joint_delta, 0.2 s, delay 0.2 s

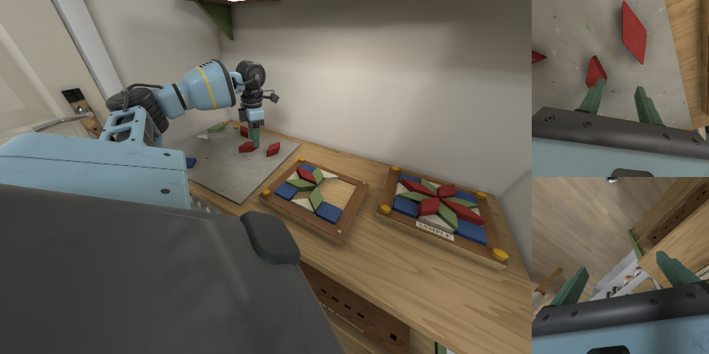R joints 158 35 -86 108 -56 102 -102, 411 -132 1062, 0 0 -100, 0 100 0, 110. L joints 103 99 -59 90 -86 99 -12, 364 652 894, 1 0 -100, -8 -100 0, 49. Torso joints 291. Base. Head 68 39. Camera 181 80 1203, 29 72 -63, 93 -37 0

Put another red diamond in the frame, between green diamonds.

L480497495411489481335500 B500500500 E499500
